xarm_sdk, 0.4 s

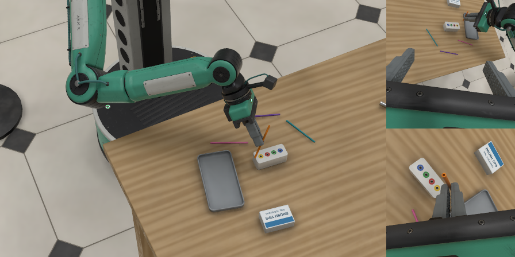R 733 -183 107, 59 9 -80, 63 -66 39, 4. L 556 133 317, 50 -62 -61, -56 -76 31, 110. Camera 1391 -846 1394, -49 34 -80, 58 81 0
right.set_servo_cartesian([732.9, -182.9, 107.1, 153.8, -26.5, 56.0])
right.set_gripper_position(30)
left.set_servo_cartesian([555.7, 132.9, 317.2, 153.0, -46.6, -16.1])
left.set_gripper_position(850)

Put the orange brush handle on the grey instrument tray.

right.set_servo_cartesian([732.4, -215.8, 105.9, 149.4, -0.8, 85.3])
right.set_gripper_position(0)
left.set_servo_cartesian([555.8, 133.2, 317.0, 153.0, -46.7, -16.1])
